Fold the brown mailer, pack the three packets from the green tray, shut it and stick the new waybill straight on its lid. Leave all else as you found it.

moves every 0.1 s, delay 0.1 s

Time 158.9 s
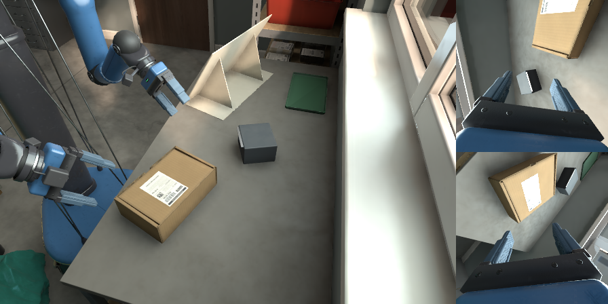C545 R431629356567570525543436563080e346637387 L464634433564564457447577536080e381645502

hold
R500500500
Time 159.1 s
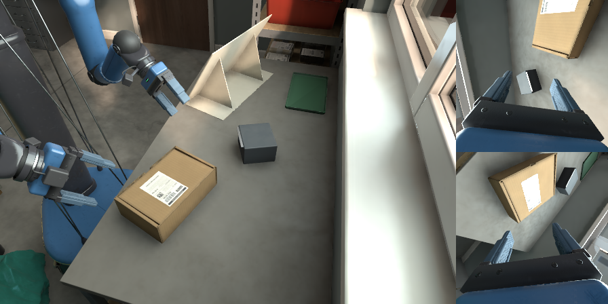C545 R431629356567570525543436563080e346637387 L464634433564564457447577536080e381645502

done
